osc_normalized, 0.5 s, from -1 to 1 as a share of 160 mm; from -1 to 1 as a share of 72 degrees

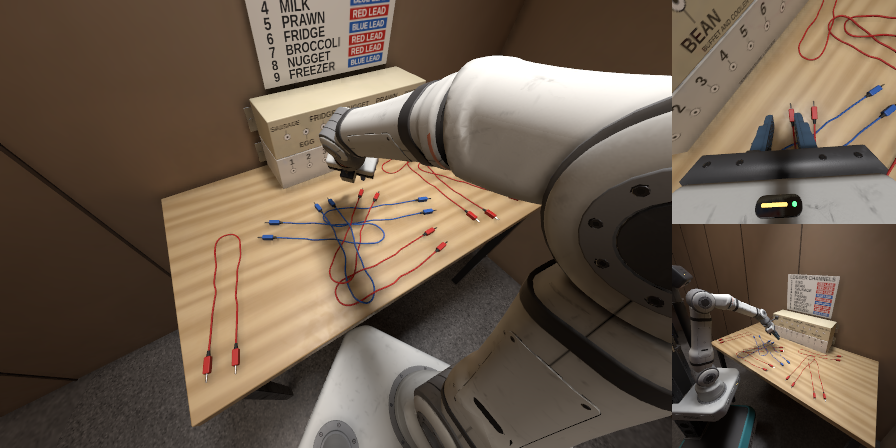R 453 344 95, 56 6 -82, 10 -100 -1, 29. Base. Head 26 52. Camera -8 184 491, 56 27 -78, 43 -90 0

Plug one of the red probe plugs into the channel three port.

[-0.007, 0.014, -0.003, 0.000, 0.000, 0.000, 0.48, 0.057, 0.007, -0.021, 0.000, 0.000]
